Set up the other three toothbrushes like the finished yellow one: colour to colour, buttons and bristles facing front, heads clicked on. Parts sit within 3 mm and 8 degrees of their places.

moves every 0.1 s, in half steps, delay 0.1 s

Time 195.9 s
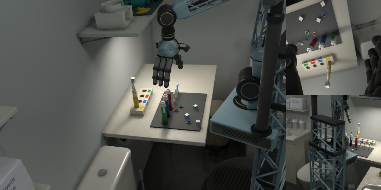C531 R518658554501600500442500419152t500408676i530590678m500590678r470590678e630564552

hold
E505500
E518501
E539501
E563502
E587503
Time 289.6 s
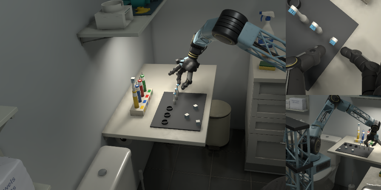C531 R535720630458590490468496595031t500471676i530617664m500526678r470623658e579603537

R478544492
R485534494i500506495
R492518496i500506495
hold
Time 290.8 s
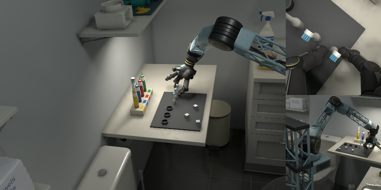C531 R530729628458590490468496595022t500476676i530625657m500521678r470622660e576609537

Rt500505500m500496500
Rt500505500m500495500
Rt500502499m500495498
Rt500512495i500497503m500480491r500500499
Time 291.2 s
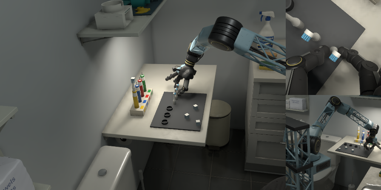C531 R530729628458590490468496595014t500481676i530625657m500519678r470622660e576609537

Rt500522489i500493506m500466481r500497503
Rt500527486i500491508m500461477r500493505
Ri500492507m500462478r500493505
Ri500492506r500493505
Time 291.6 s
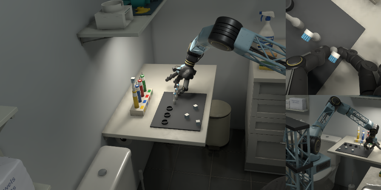C531 R530730628458590490468496595010t500483675i530619662m500516677r470617663e576609537

Rt500525488i500492506m500461478r500492505
Ri500494504r500492505
Ri500494504r500492505
R500482500i500497502r500492505
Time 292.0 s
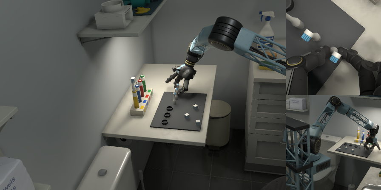C531 R530730628458590490468496595010t500483674i530610669m500516677r470608670e576609537

R498460501i500497502r500493504
R491442507e511480491
R480436513e508486494
R458432508e505488491
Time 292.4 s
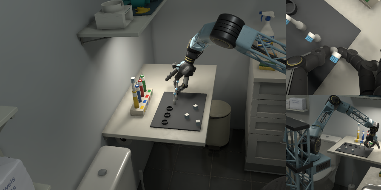C531 R530723629458590490469496595010t500483674i530606671m500516677r470600675e577606536

R439426497r500498501e504486486
R420424479e501490479
R410426469500498500500e499492473
R405426463e497496474
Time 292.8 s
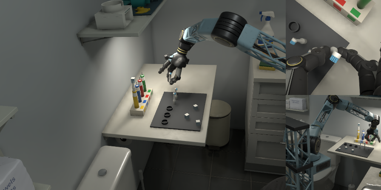C531 R518708629459591490468496595010t500483674i530606672m500516677r470598675e578603533

R403430462e496500475
R404434459e495504481
R404438459e493508485
R412450463e491514492
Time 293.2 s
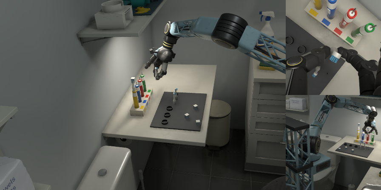C531 R498693621459591490468496595010t500483674i530606672m500516677r470598676e577604528

R423466467e489516499
R441488477e490518500
R458500485
R479506493
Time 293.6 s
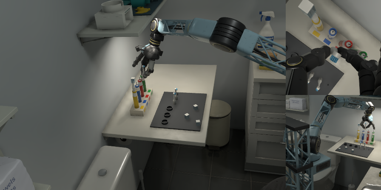C531 R482685614460591490467496594010t500483674i530606672m500516677r470598676e575607527

R493504498
hold
hold
R485500494501506502500
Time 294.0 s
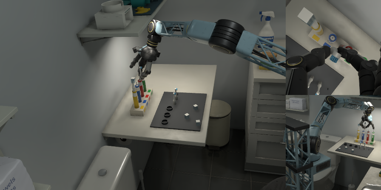C531 R479686613459591490468496595010t500483674i530606672m500516677r470598676e574608527

R470500488501512502500
R462504481503514500500
R466506483503514500500
R479512489501510502500
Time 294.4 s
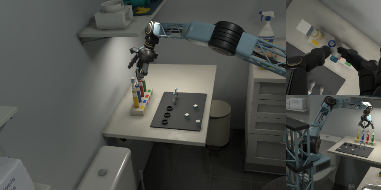C531 R474687611458590493474495596010t500483674i530606672m500516677r470598676e573610525

R492518496
R498516501e493512495
Re496508495
R502500499
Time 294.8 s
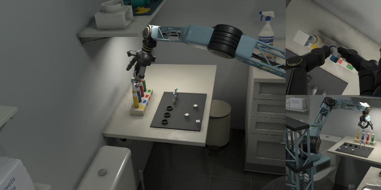C531 R471690609457590496478494597010t500483674i530606672m500516677r470598676e572612523

hold
hold
hold
R500506500
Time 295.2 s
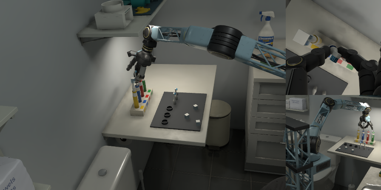C531 R471690609457590496478494597010t500483674i530606672m500516677r470598676e572612522

R500512500
R500516500
R500514500
R500518500
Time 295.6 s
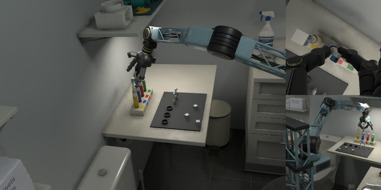C531 R471691609457590496478494597010t500483674i530606672m500516677r470598676e571613522

R500522500
R498520501
R500520500
R498526501
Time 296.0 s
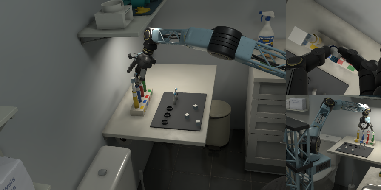C531 R471693609457590496478494597009t500484674i530606672m500516677r470598676e571613522

R500528500
R498528501
hold
hold
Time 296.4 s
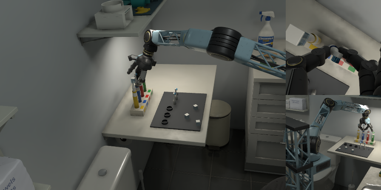C531 R471696609457590496478494597009t500484674i530606672m500516677r470598676e571614522

hold
R499506498
R499500498t500518492m500470485
Rt500506497m500489496
R500500500t500500499m500500501
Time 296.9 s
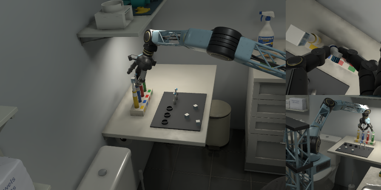C531 R471695609457590496478494597009t500484674i530606672m500516677r470598676e571614522

Rt500499500m500501500
hold
Rt500499500m500500499
Rt500498500m500502500
Rt500494500i500506496m500505500r500509495
Rt500491501i500510493m500506500r500516491
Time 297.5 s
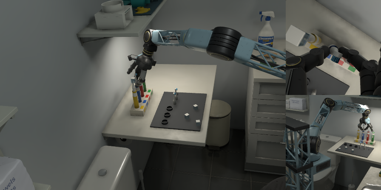C531 R471696609457590496478494597016t500480674i530606672m500520677r470598676e571614523

Rt500493501i500510493r500516490
Rt500496501i500509493r500513491
Ri500508494m500501501r500507495
Rr500508494
